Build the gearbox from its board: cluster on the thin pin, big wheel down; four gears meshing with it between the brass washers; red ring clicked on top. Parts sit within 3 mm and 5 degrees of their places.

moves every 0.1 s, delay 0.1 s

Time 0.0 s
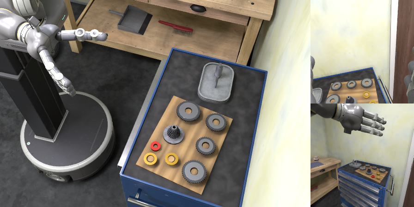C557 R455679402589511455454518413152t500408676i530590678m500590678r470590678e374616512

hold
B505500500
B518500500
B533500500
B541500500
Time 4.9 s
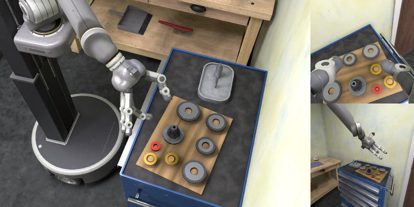C557 R507724392564563455429524433063t500455676i530625657m500541678r470625657e411619482

R519526510503507511500
R518524510501507510500
R516523512500507509500
R515519513500507508500
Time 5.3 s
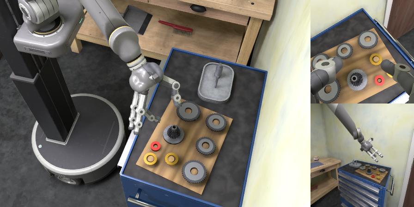C557 R515736396548573451420514442063t500455676i530625657m500542678r470625657e421622478

R512516511499506507500
R510514511498505507500
R510512511498505506500
R509510511498504505500
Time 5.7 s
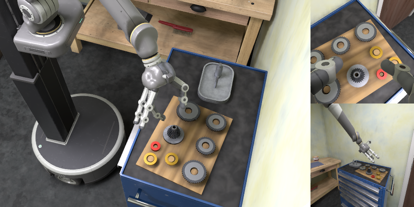C557 R520743401535577447414504450063t500455676i530625657m500542678r470625657e431626478

R507507508498503504500
R504506506499503503500
R503504505499502502500
R502502504
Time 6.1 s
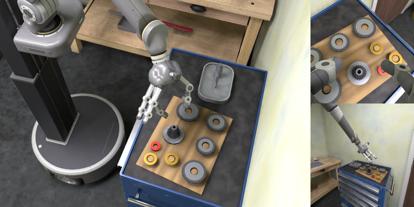C557 R523747404528578443411499454063t500455676i530625657m500542678r470625657e437628479

hold
hold
hold
hold
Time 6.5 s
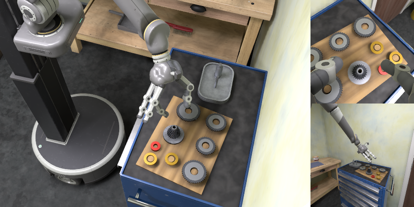C557 R523747405527577443411498455063t500455676i530625657m500542678r470625657e438629479

R500507500
R500516500
R500528500
R500537500
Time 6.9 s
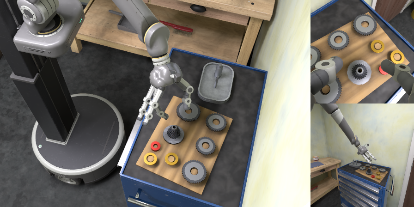C557 R523752405527577443411498455063t500455676i530625657m500542678r470625657e440630479

R500542500
R500544500
R500544500
R500540501
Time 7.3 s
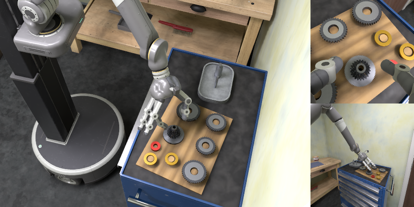C557 R523771405527578443411498455063t500455676i530625657m500542678r470625657e452638478

R499529500
R500518500
R500508500
hold
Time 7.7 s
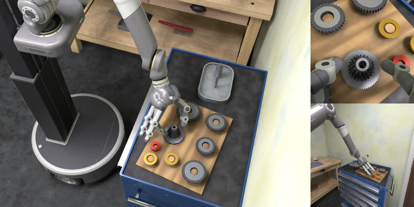C557 R523783405527577443411498455063t500455676i530625657m500542678r470625657e461646477

hold
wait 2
R500500500
R499504501
R499512502
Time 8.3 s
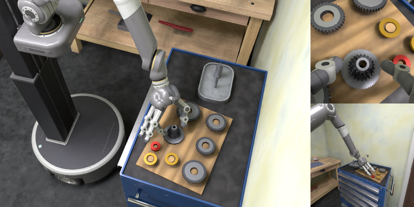C557 R523783405527577443411498455063t500455676i530625657m500542678r470625657e461646477

R499516501500501500500
R500515500
R500510500
hold
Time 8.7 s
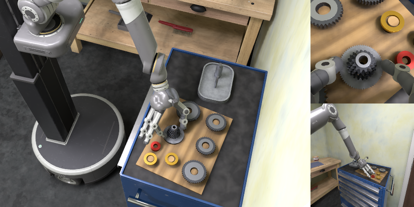C557 R523789405527577443410498456063t500455676i530625657m500542678r470625657e464650475

hold
hold
Rt500508500m500492500
R501500499t500512500m500488500
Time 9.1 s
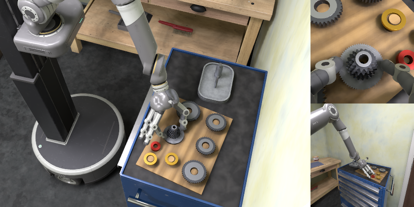C557 R523790405527577443411498455062t500456676i530625657m500542678r470625657e464651474

Rt500512500m500488500
Rt500504500m500498500
Rt500505498i500497502m500491497r500497502
Rt500513496i500493506m500477493r500493506
Rt500522493i500493506m500465487r500493506
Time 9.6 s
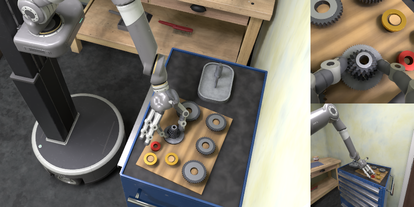C557 R523790405527577443411498455046t500464676i530623658m500533678r470623658e464651474

R500499500i500492506m500467488r500492506
R500496500t500524492i500492506m500465487r500492506
R500492500i500492506m500466487r500492506
R500487500500500500500i500492505r500492505
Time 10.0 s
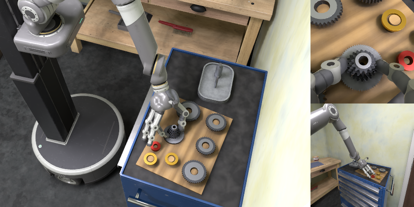C557 R523790405527578443411498455043t500465676i530614666m500531677r470614666e464651474

R499483501i500492505r500492505
R499478501i500492505r500492505
R501477502500499500500i500492505r500492505
R507477511500496500500i500492504r500492504
